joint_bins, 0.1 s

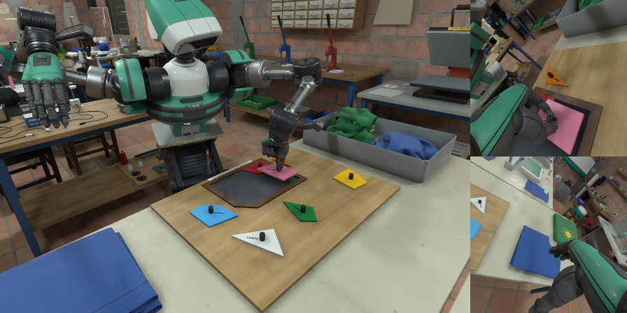R joints 52 110 -9 118 106 -77 24, 410 -377 314, 0 0 -100, 100 0 0, 96, tips 15 -12 123, 21 106 124, 4 106 125, -13 107 122, -28 104 102. L joints 109 36 -107 88 117 -111 -147, 448 186 60, -1 0 -100, 94 -34 -1, 2, tips 15 -34 124, 16 -58 125, 7 -45 63, -10 -43 56, -22 -42 51. Torso joints 193. Camera 1166 -252 511, -83 33 -44, 38 92 -3

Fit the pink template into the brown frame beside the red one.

129 128 127 128 128 128 128 255 128 128 128 128 128 128 128 128 128 128 128 128 128 128 128 126 128 128 127 127 129 128 0 128 128 128 128 128 128 128 128 128 128 128 128 128 128 128 128
